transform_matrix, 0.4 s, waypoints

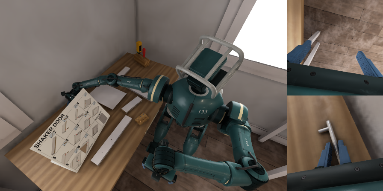R 337 -836 817, 62 -20 -76, -16 -98 12, 17. L 462 -21 1056, 0 0 -100, 0 100 0, 110. Base. Camera 613 -21 1719, -58 -30 -75, -48 87 2
right matrix: 0.767 -0.159 0.621 0.337 -0.045 -0.980 -0.196 -0.836 0.640 0.123 -0.759 0.817; gripper: 0.017
left matrix: -1.000 0.000 0.000 0.462 0.000 1.000 -0.001 -0.021 0.000 -0.001 -1.000 1.056; gripper: 0.110
base: 0.000 0.000 0.000

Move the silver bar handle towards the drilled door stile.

right matrix: 0.769 -0.161 0.619 0.337 -0.044 -0.979 -0.199 -0.838 0.638 0.126 -0.760 0.815; gripper: 0.000
left matrix: -1.000 0.000 0.000 0.462 0.000 1.000 0.000 -0.022 0.000 0.000 -1.000 1.056
